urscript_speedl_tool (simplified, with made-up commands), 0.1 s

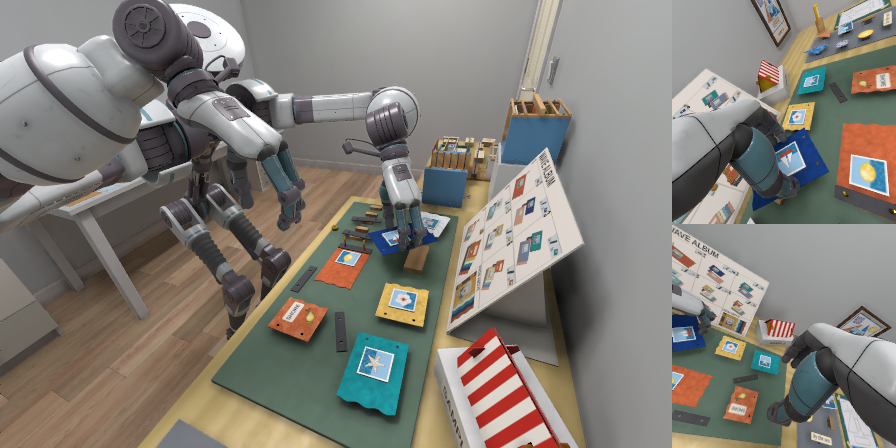R -123 215 409, 0 100 0, 81 0 -59, 79, tips 21 8 153, 30 108 155, 6 108 155. L 117 403 589, 0 100 0, -28 0 96, 69, tips 21 -13 153, 30 -100 155, 6 -104 154. Camera 506, -4 53 85, 100 7 0

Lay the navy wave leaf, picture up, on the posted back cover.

right: speedl(in_tool([0.000, 0.000, 0.000, 0.00, 0.00, 0.00]), a=5)
right: rq_move(86)
right: set_thumb([0.000, 0.000, 0.000])
right: set_index([0.000, 0.000, 0.000])
right: set_middle([0.000, 0.000, 0.000])
left: speedl(in_tool([0.066, 0.005, -0.007, 0.01, 0.00, 1.08]), a=5)
left: rq_move(139)
left: set_thumb([0.000, 0.000, 0.000])
left: set_index([0.000, 0.000, 0.000])
left: set_middle([0.000, 0.000, 0.000])
